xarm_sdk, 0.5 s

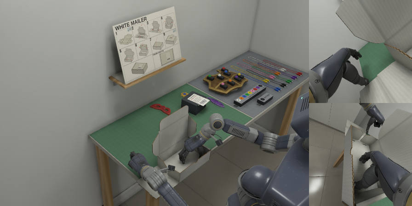R 526 51 779, 1 1 -100, 38 92 2, 78, tips 14 -1 124, 24 93 125, 6 92 125, -10 40 65, -21 39 59. L 635 307 802, 53 -7 -85, -83 13 -53, 80, tips 14 -1 125, 24 -95 126, 6 -96 125, -10 -40 66, -21 -39 59. Base. Camera -263 921 1952, 64 -51 -58, -62 -78 1
right.set_servo_cartesian([526.2, 51.2, 778.7, 179.0, 0.3, 157.5])
right.set_gripper_position(693)
right.move_thumb(14.3, -0.8, 124.0)
right.move_index(23.6, 93.1, 125.2)
right.move_middle(6.2, 91.9, 125.1)
right.move_ring(-9.6, 40.3, 64.5)
right.move_little(-21.0, 39.4, 58.6)
left.set_servo_cartesian([635.3, 307.0, 801.8, -147.7, 0.5, -98.8])
left.set_gripper_position(708)
left.move_thumb(13.7, -0.6, 125.0)
left.move_index(23.6, -95.5, 125.7)
left.move_middle(6.2, -95.8, 125.4)
left.move_ring(-9.7, -40.4, 66.2)
left.move_little(-21.5, -39.1, 59.5)
base.move(0.0, 0.0, 0.0)

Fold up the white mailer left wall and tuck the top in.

right.set_servo_cartesian([526.0, 49.8, 761.8, 179.0, 0.0, 157.3])
right.set_gripper_position(675)
right.move_thumb(15.4, 1.7, 124.5)
right.move_index(23.6, 93.3, 125.2)
right.move_middle(6.7, 92.1, 125.7)
right.move_ring(-9.6, 40.4, 63.6)
right.move_little(-20.7, 39.4, 58.8)
left.set_servo_cartesian([636.2, 306.5, 798.9, -148.0, 0.0, -98.8])
left.set_gripper_position(813)
left.move_thumb(16.8, 10.6, 122.6)
left.move_index(23.6, -95.6, 125.7)
left.move_middle(6.1, -96.0, 125.4)
left.move_ring(-9.7, -40.4, 66.3)
left.move_little(-21.3, -39.3, 60.1)
base.move(0.0, -0.1, 0.0)
